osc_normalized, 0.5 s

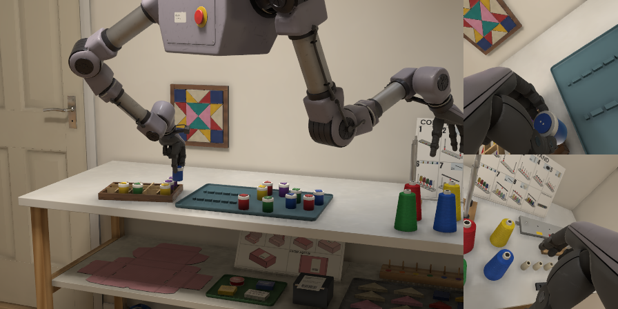R 576 -267 262, 0 0 -100, 100 0 0, 96, tips 15 -12 123, 26 105 124, 5 106 125, -16 106 122, -40 102 103. L 214 530 123, 0 0 -100, -77 -64 0, 31, tips 15 -23 124, 22 -69 126, 5 -67 125, -12 -43 56, -28 -40 51. Base. Camera -960 -1298 610, 60 78 -20, 79 -61 0

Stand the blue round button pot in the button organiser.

[0.000, 0.000, 0.000, 0.000, 0.000, 0.000, -1.00, 0.000, 0.000, 0.000, 0.000, 0.000, 0.000, 0.000, 0.000, 0.000, 0.000, 0.000, 0.000, 0.000, 0.000, 0.000, -0.283, 0.484, -0.043, 0.001, 0.011, 0.454, 0.67, 0.000, 0.000, 0.000, 0.000, 0.000, 0.000, 0.000, 0.000, 0.000, 0.000, 0.000, 0.000, 0.000, 0.000, 0.000, 0.000, 0.000, 0.000]
